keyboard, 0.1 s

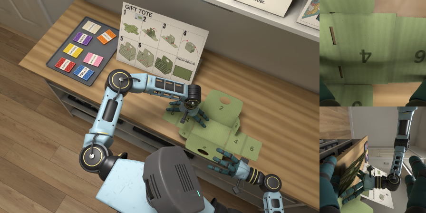R 231 1002 235, -90 4 43, -4 -100 2, 112, tips 19 -66 131, 19 66 131, -19 66 131, -19 -68 130. L 146 1134 478, 0 100 0, -90 0 44, 112, tips 19 95 112, 19 -94 113, -19 -95 112, -19 95 112. Base. Camera 1929, 1 91 42, 100 -1 0

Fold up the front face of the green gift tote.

R> d8 r9 w17 ring 0 1 0 L> thumb 0 0 1
